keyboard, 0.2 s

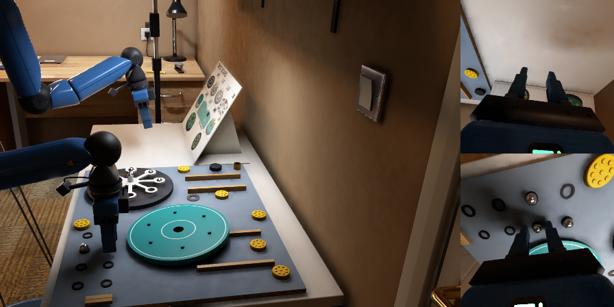R -247 575 828, 0 100 0, -19 0 98, 34. L -266 503 1437, 20 98 4, -18 0 98, 40. Base. Camera 1388, 2 39 92, 100 -4 0

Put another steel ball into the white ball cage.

R> f1 w1
